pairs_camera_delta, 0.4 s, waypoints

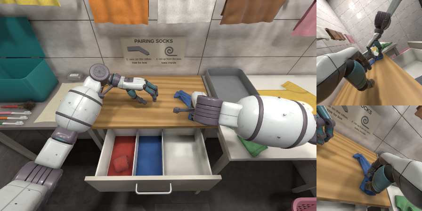R 174 29 699, 5 52 85, 23 -84 49, 16, tips 21 39 153, 30 76 154, 6 76 154. L -47 -29 714, 50 58 64, -87 34 37, 36, tips 21 -30 153, 30 -86 154, 6 -86 154. Base. Head 0 48. Camera 1409, 0 -67 -74

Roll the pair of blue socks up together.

R: position x=+0 y=-2 z=-2 rotation rx=+10.8 ry=+1.9 rz=-1.8 grip=+13 thumb thumb_x=+0 thumb_y=-9 thumb_z=+1 index index_x=+0 index_y=+6 index_z=+0 middle middle_x=+0 middle_y=+6 middle_z=+0 | L: position x=+0 y=+0 z=+0 grip=+1 thumb thumb_x=+0 thumb_y=+0 thumb_z=+0 index index_x=+0 index_y=+0 index_z=+0 middle middle_x=+0 middle_y=+0 middle_z=+0 | base forward=+0 left=+0 turn_left=+0.0 | head pan=+0.0 tilt=-0.1
